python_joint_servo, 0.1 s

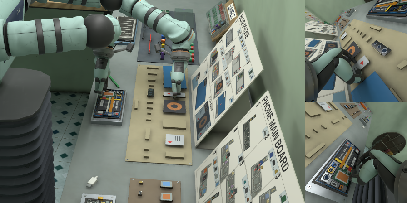R joints 106 11 -95 88 -119 125 -28, 363 30 38, 1 5 -100, -17 -98 -5, 7, tips 14 26 90, 15 54 92, 6 37 62. L joints 80 40 -76 59 139 -68 -47, 592 100 7, 0 1 -100, -3 100 1, 11, tips 13 -22 90, 15 -56 91, 5 -37 56. Torso joints 229. Base. Camera 530 -1356 853, -1 86 -52, 100 4 5
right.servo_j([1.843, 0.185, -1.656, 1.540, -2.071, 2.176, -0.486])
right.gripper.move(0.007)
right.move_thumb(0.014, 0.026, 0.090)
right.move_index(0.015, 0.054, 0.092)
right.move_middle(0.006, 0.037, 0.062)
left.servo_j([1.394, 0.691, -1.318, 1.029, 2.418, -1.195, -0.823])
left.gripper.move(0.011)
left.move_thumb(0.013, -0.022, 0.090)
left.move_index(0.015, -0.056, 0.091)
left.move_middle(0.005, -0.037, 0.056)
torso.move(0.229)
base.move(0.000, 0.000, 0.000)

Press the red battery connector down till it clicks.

right.servo_j([1.882, 0.258, -1.684, 1.554, -2.059, 2.175, -0.569])
right.gripper.move(0.025)
right.move_thumb(0.013, 0.013, 0.091)
right.move_index(0.013, 0.068, 0.092)
left.servo_j([1.403, 0.696, -1.316, 1.036, 2.421, -1.204, -0.811])
left.gripper.move(0.000)
left.move_thumb(0.014, -0.025, 0.089)
left.move_index(0.015, -0.051, 0.090)
